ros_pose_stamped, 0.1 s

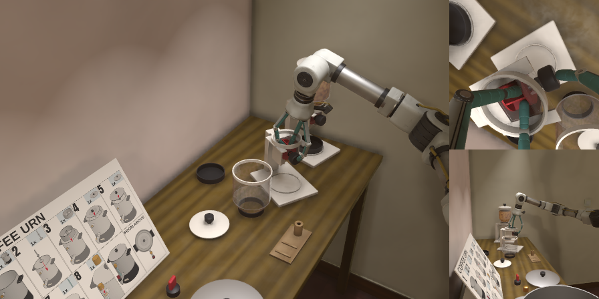R 445 -772 174, 13 -22 -97, 46 88 -13, 42, tips 0 -9 199, 50 29 199, -14 8 199. Base. Camera 513 465 986, 9 -82 -56, -99 -11 -1
pose: {position: {x: 0.4447, y: -0.7724, z: 0.1742}, orientation: {x: 0.229, y: 0.965, z: -0.090, w: 0.090}}
gripper: {position: 0.0421}
thumb: {thumb_x: 0.0000, thumb_y: -0.0091, thumb_z: 0.1993}
index: {index_x: 0.0498, index_y: 0.0286, index_z: 0.1991}
middle: {middle_x: -0.0136, middle_y: 0.0079, middle_z: 0.1991}
base: {forward: 0.0000, left: 0.0000, turn_left: 0.000}

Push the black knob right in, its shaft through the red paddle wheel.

pose: {position: {x: 0.4448, y: -0.7727, z: 0.1738}, orientation: {x: 0.229, y: 0.965, z: -0.090, w: 0.089}}
gripper: {position: 0.0365}
thumb: {thumb_x: 0.0000, thumb_y: -0.0031, thumb_z: 0.1973}
index: {index_x: 0.0409, index_y: 0.0236, index_z: 0.1991}
middle: {middle_x: -0.0071, middle_y: 0.0043, middle_z: 0.1967}
base: {forward: 0.0001, left: -0.0001, turn_left: 0.000}
